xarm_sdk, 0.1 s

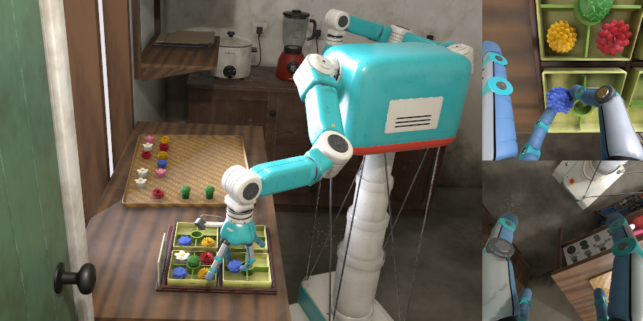R 353 21 280, 0 0 -100, 0 100 0, 126, tips 0 -73 123, 72 0 123, 0 72 123, -72 0 123. L -366 633 61, 2 1 -100, 89 45 2, 29, tips 0 21 123, 88 0 115, 0 -21 123, -93 0 112. Base. Camera -1272 978 792, 84 -32 -43, -33 -94 5
right.set_servo_cartesian([352.9, 20.8, 280.1, -180.0, -0.1, -180.0])
right.set_gripper_position(850)
right.move_thumb(0.0, -72.6, 123.2)
right.move_index(72.4, 0.0, 123.3)
right.move_middle(0.0, 72.4, 123.3)
right.move_ring(-72.4, 0.0, 123.3)
left.set_servo_cartesian([-366.1, 632.9, 61.5, 179.0, 0.0, 116.7])
left.set_gripper_position(194)
left.move_thumb(0.0, 20.9, 123.3)
left.move_index(88.1, 0.0, 115.3)
left.move_middle(0.0, -21.3, 123.3)
left.move_ring(-92.8, 0.0, 111.6)
base.move(0.0, 0.0, 0.0)

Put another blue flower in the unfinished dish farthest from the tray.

right.set_servo_cartesian([353.2, 20.8, 280.0, -180.0, -0.1, -180.0])
left.set_servo_cartesian([-364.3, 631.2, 55.7, 179.0, 0.0, 116.7])
left.set_gripper_position(96)
left.move_thumb(0.0, 18.3, 122.0)
left.move_index(91.7, 0.0, 111.8)
left.move_middle(0.0, -17.2, 121.8)
left.move_ring(-92.2, 0.0, 112.4)
